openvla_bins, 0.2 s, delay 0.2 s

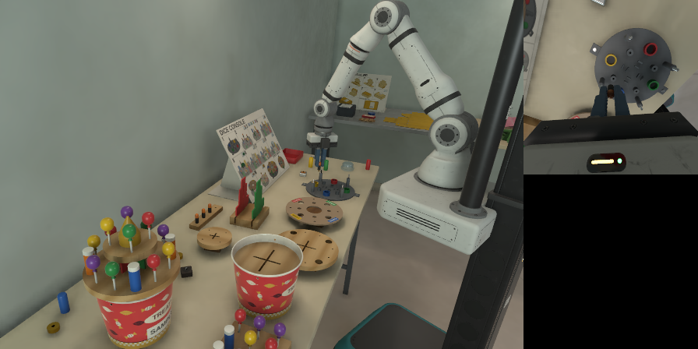R 230 -45 1478, -4 92 38, 98 -4 21, 11. Base. Camera 642, 4 -92 -39

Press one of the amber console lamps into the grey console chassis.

156 140 140 128 128 128 0 128 128 128
